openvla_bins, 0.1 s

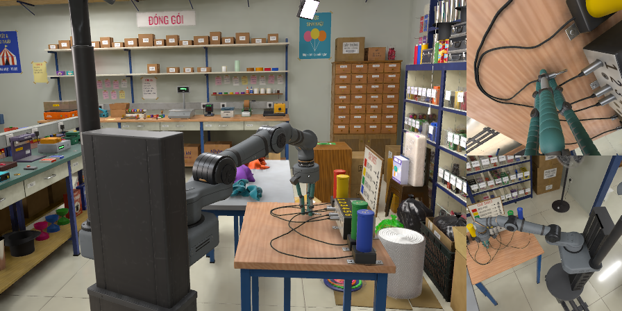R 305 229 1658, 7 96 26, 100 -7 -1, 20. Base. Camera 591, -2 -98 -20

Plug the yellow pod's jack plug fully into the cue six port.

128 117 122 126 125 127 18 128 128 128
